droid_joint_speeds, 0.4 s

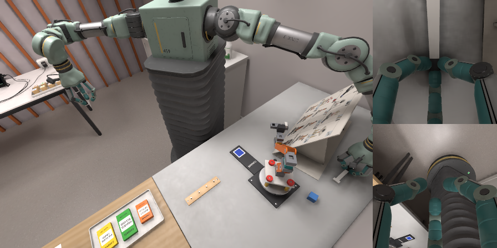R joints 97 66 -89 121 -123 116 17, 400 -325 314, 0 0 -100, -100 0 0, 26, tips 0 -21 147, 18 11 147, -18 11 147. L joints 31 82 -98 45 159 -50 38, 163 767 14, 0 0 -100, -5 -100 0, 9, tips 0 13 145, 11 -7 145, -10 -6 145. Torso joints 440. Base. Camera 718 404 725, -57 -39 -72, -44 89 -14

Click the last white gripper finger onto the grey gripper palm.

[0.00, 0.01, 0.00, 0.00, 0.00, 0.00, 0.00, 0.82, 0.000, 0.000, 0.000, 0.000, 0.000, 0.000, 0.000, 0.000, 0.000, 0.34, 0.44, 0.18, 0.55, -0.64, -0.21, 0.56, 1.00, 0.000, 0.008, 0.005, 0.012, -0.004, 0.007, -0.011, -0.007, 0.005, 0.000, 0.000, 0.000, 0.000]
